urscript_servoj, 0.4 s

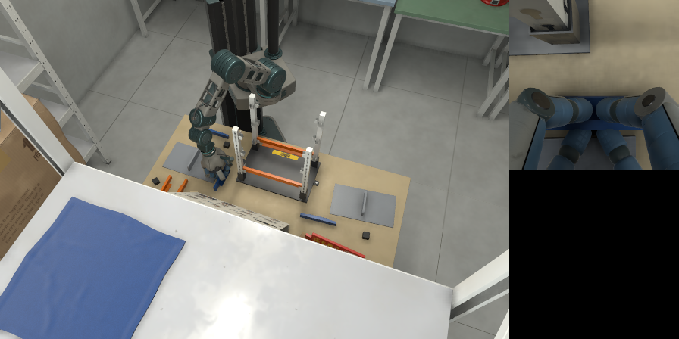R joints -8 77 40 107 -15 38 29, 422 -285 25, 16 16 -97, 2 -99 -16, 14, tips 0 -16 156, 16 0 156, 0 17 156, -17 0 157. Torso joints 588. Base. Camera 1327 -415 1481, -51 16 -85, 36 93 -4
servoj([-0.1384, 1.3421, 0.7001, 1.8605, -0.2640, 0.6575, 0.5091])
rq_move(233)
set_thumb([0.000, -0.016, 0.156])
set_index([0.016, 0.000, 0.156])
set_middle([0.000, 0.017, 0.156])
set_ring([-0.017, 0.000, 0.157])
set_torso([0.588])
set_base([0.000, 0.000, 0.0000])

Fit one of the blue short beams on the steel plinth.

servoj([-0.1371, 1.3420, 0.6484, 1.8673, -0.2733, 0.7021, 0.5188])
rq_move(255)
set_thumb([0.000, -0.004, 0.151])
set_index([-0.001, 0.000, 0.147])
set_middle([0.000, -0.001, 0.147])
set_ring([0.002, 0.000, 0.146])
set_base([0.000, 0.000, -0.0001])
